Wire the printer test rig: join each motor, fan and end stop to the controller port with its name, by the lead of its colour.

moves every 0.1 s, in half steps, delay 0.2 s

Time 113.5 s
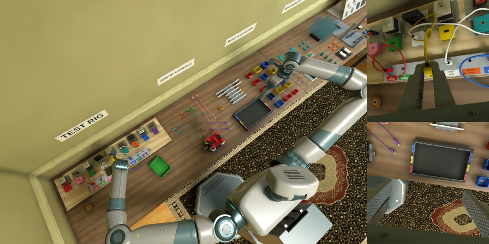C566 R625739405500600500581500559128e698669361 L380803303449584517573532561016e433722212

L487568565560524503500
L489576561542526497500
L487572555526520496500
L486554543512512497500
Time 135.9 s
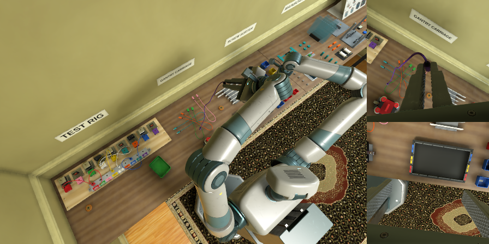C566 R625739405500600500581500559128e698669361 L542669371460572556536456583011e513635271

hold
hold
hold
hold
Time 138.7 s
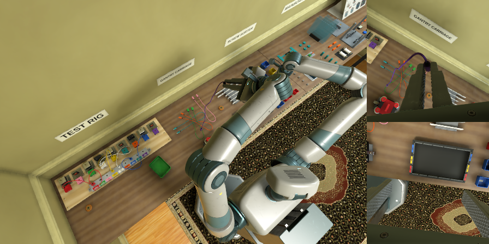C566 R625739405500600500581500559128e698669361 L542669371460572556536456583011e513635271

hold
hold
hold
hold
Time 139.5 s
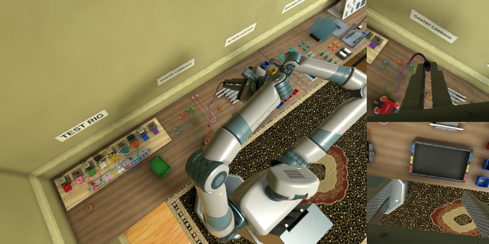C566 R625739405500600500581500559128e698669361 L542669371459572556536457583011e513635271

L449504432480486526500e518486477
L444506425478484528500e520486478
L444504423477484530500e520486476
L442504423479484530500
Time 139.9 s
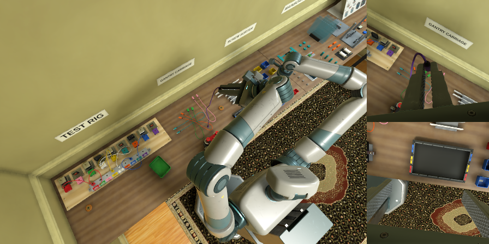C566 R625739405500600500581500559128e698668361 L534669361446571545535470589011e515632267

L442504423479484530500
L442510423480484528500
L444534425482486523500
L446568427485490517500e480498480
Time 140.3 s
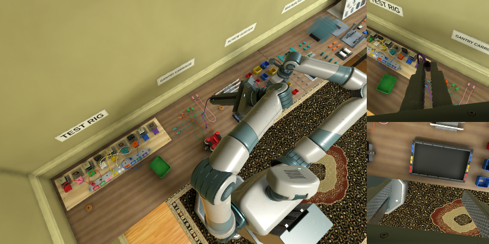C566 R625739405500600500581500559128e698669361 L524670348429564530530488595011e516630262

L448616429487494507500e459506485
L447656431492496497500e442514495
L449682438495498492500e431524510
L448688444497498490500e432532524
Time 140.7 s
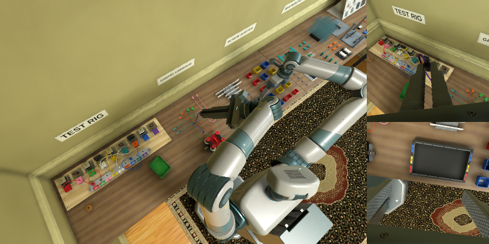C566 R625739405500600500581500559128e698669361 L515680337422559521525499597011e512630259

L447674458497498490500e435538537
L440652475497500492500e434544541
L422620492497500492500e421548528
L400590502499500492500e405552506
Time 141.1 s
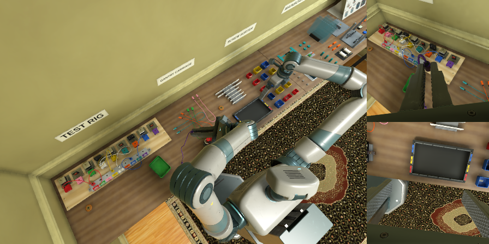C566 R625739405500600500581500559128e698669361 L504716327425563519524500597011e498637264

L377562508499500490500e389556479
L365548511499500490500e385560460
L360544513499500490500e390564453
L362548513499500492500e399566454
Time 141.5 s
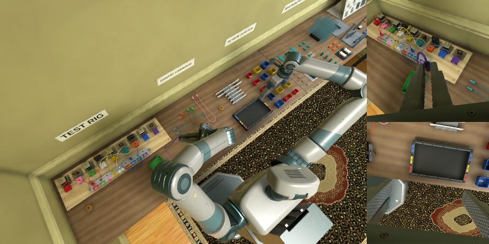C566 R625739406500600500581500559128e698669361 L489730328428567518524500597011e484644264

L364558513499500492500e409568458
L368566515499502492500e405588464
L370572513499502492500e402600466
L373578512499500492500e406614470
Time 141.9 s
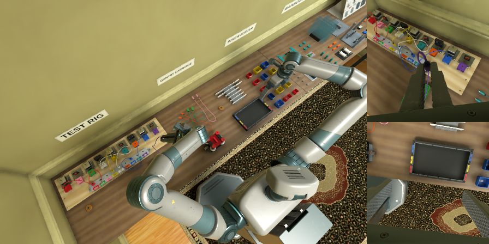C566 R625739405500600500581500559128e698669361 L462741331433572516524500597011e461660255

L385588511e420612477
L401600508500500496500e435606487
L427616508e444612501
L447630506
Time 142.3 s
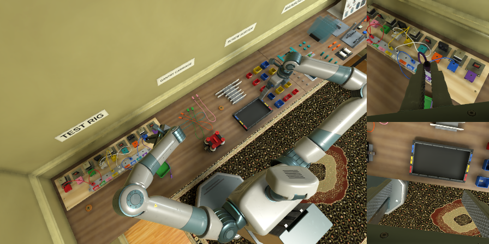C566 R625739405500600500581500559128e698669361 L440756333437576515524500597011e446680250

L460640503502500504500
L466644501e468610519
L468646501502502504500
L470644502
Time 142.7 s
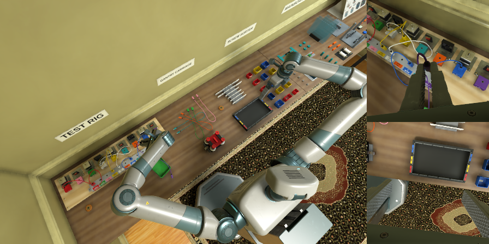C566 R625739405500600500581500559128e698669361 L431776334437576515524500597011e440694252

L474636502502502502500e487600517
L480624500502500502500e489600511
L488606499e495586512
L494586500e499562512
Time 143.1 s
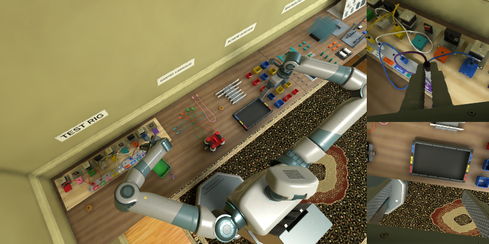C566 R625739405500600500581500559128e698669361 L425802335435575516524501597011e436713256

L500562500e503540514
L502540498e503524512
L502522496e502510506
L500508498
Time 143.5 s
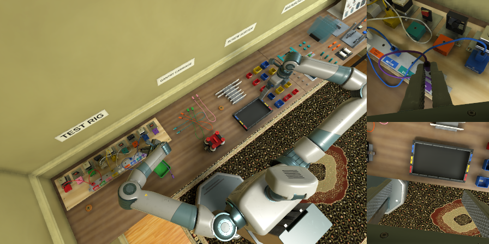C566 R625739405500600500581500559128e698669361 L424819335435574516524500597011e436728258

hold
hold
hold
hold
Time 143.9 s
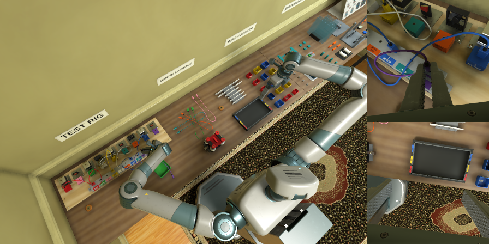C566 R625739405500600500581500559128e698669361 L424821335435574516524500597011e436728258

hold
L500500500
hold
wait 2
L502504498
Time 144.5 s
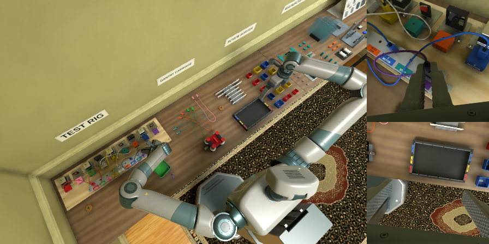C566 R625739405500600500581500559128e698669361 L424821335435574516524500597011e436728259

L502508498
L502516498
L502520498
L502524496
L502526496
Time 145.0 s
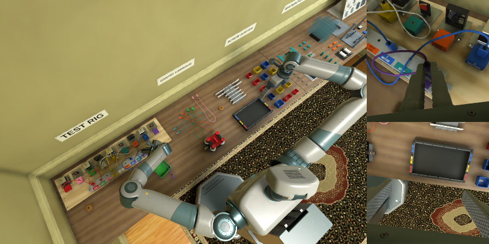C566 R625739405500600500581500559128e698669361 L424823335435574516524500597011e436729259

L502530494
L502534494
hold
L502528494
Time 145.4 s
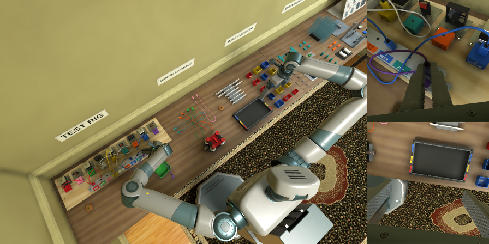C566 R626739405500600500581500559128e698669361 L424824335433573517524500597011e436731260

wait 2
L502514496
L500506498e500486502
L500502498e500484500
L500500498498502496513e500488500
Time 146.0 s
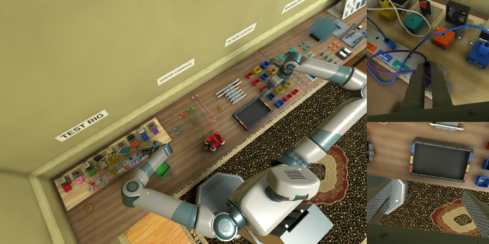C566 R625739405500600500581500559128e698669361 L424825335434573516524500597011e436731260

hold
hold
L502498498502500500500
L502498498
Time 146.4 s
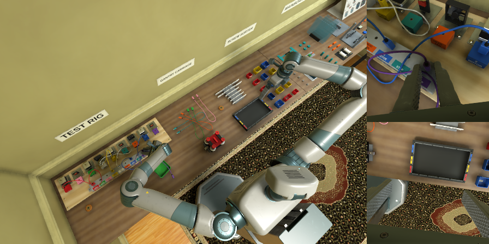C566 R625739405500600500581500559128e698669361 L424825336435574516524500597024e436730260

L504494496
L508486495
L519470494
L527456492
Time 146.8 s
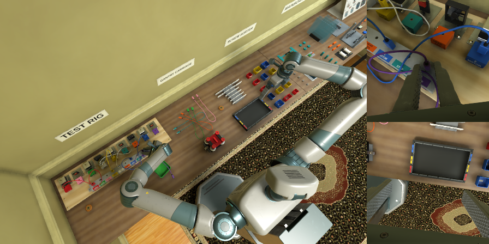C566 R625739405500600500581500559128e698669361 L425824335435574517524500597024e436730259

L533436489498500500500
L539424485496500496500e502448496
L548420476489504487500e501434486
L559428463478506474503
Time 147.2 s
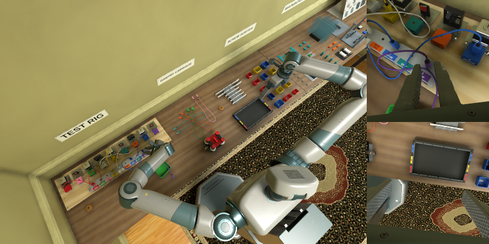C566 R625739405500600500581500559128e698669361 L430813334435575516525500597024e436724258

L575442448467512459500
L585458437458516444500
L594480427455520436500
L598496426455522432500e496482472
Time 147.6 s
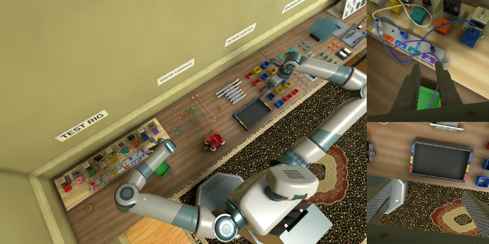C566 R625739405500600500581500559128e698669361 L442802326454588506532511594027e435713252

L598512426458522428500
L598518428462522427500
L594522429466522427500
L590522431470522429500
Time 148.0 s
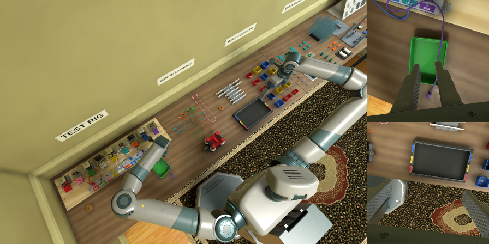C566 R625739405500600500581500559128e698669361 L460802313493599484551517584027e434713247

L583518437473520434500
L577514442477516440500
L560508453484512453500e498538502
L541506467489508467500e500522504
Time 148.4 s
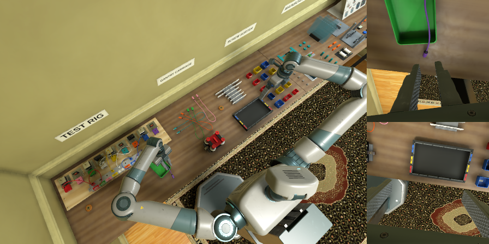C566 R625739405500600500581500559128e698669361 L473805303526591468565508576027e433720246

L522504482494504481500
L511504491
hold
hold
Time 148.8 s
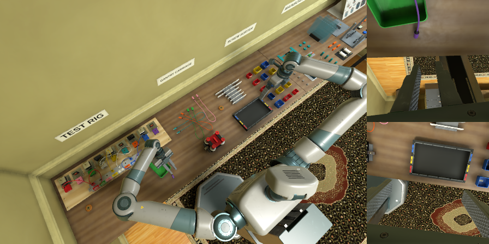C566 R625739405500600500581500559128e698669361 L480806298541582461569500572027e433725245

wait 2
L498504496504508502500
L498510494508518505500
L497522490515532509500
L497538486519544512500
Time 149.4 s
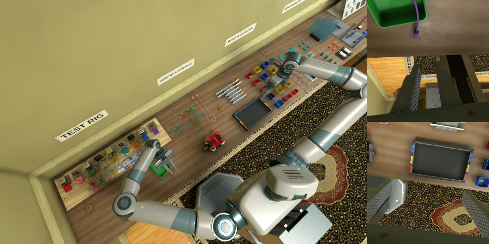C566 R625739405500600500581500559128e698669361 L480806297540583460571500570027e433725246

L497558484519550512500
L497570484515548511500
L497564490509534509500
L498548494506520504500
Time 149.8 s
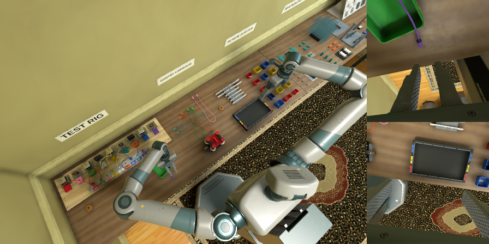C566 R625739405500600500581500559128e698669361 L480815295522589461589499546027e433727247

L498526496502510502500
L500512496
hold
L500502498
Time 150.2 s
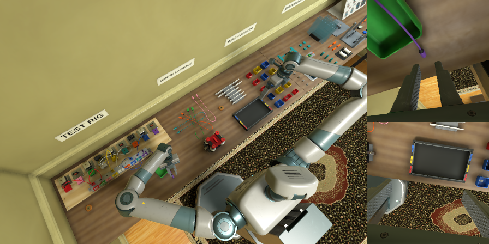C566 R625739405500600500581500559128e698669361 L479821294516591461593500537027e433730249

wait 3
L500512496502496500500
L500524496502492500500
L499540492502486500500e499510492
L497548492500484500500e499518492
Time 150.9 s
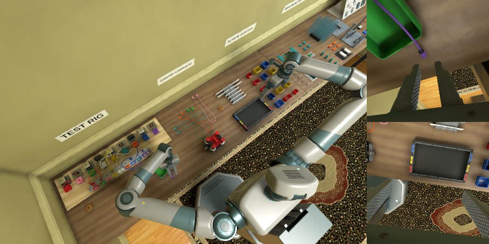C566 R625739405500600500581500559128e698669361 L479822294516591461592500538027e433731249

L499546492500486500500e499518492
L501540492500490500500
L502528496
L502520496
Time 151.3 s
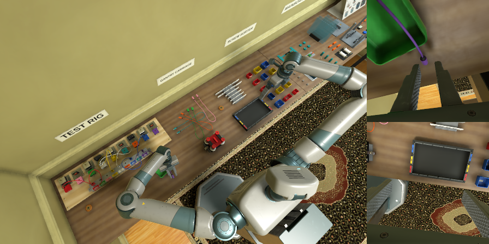C566 R625739405500600500581500559128e698669361 L479829293519591463589500546027e433734248

L500510498
L500504498502500502473
hold
hold
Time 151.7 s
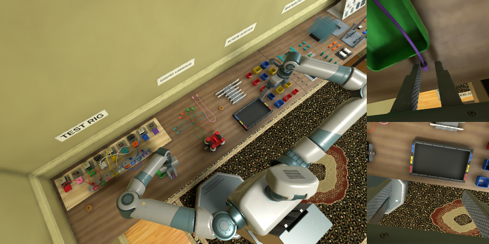C566 R625739405500600500581500559128e698669361 L479833293520591463588500548027e433736248

hold
L500500498
L500490498
L500476500
L498452506502500500500
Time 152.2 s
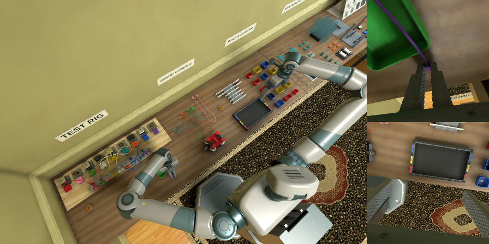C566 R625739405500600500581500559128e698669361 L479833293519591464588500548011e433736247

L493430515506498504500
L481416541515498511500
L470410566525498516500e500436496
L461406589532496523500e502432500
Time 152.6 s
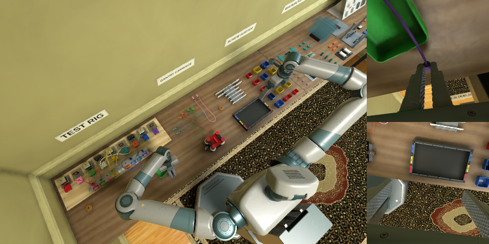C566 R625739405500600500581500559128e698669361 L478823295518592466588500548011e433730245

L455408605538496527500e504436504
L450418614542494528500e507444511
L446434622544494528500
L443458630544494528500
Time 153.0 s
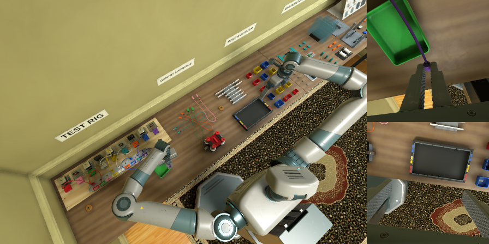C566 R625739405500600500581500559128e698669361 L472808308507598483587503550011e433721245

L441478636544496528500
L438496639546496528500e509504541
L438506641546494528500
L438514643548494528500
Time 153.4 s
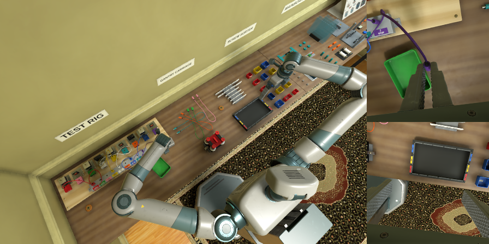C566 R625739405500600500581500559128e698669361 L461799335488599512584504554011e435716252

L438520639546496528500
L443530630544496526500e510550547
L450538614540498521500e512554547
L463552583529498516500
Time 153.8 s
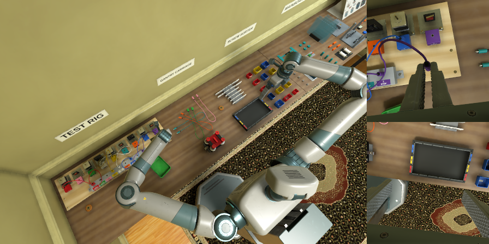C566 R625739405500600500581500559128e698669361 L450801360472589537582502558011e437723260

L478566550519500510500
L488576523
L496578506506500502500
L498564498
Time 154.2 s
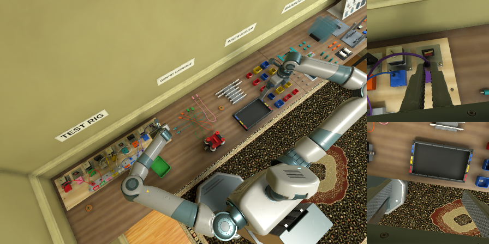C566 R625739405500600500581500559128e698668361 L443810375464578550581500559011e438733266

L500546496
L500526496
Le502498506
hold
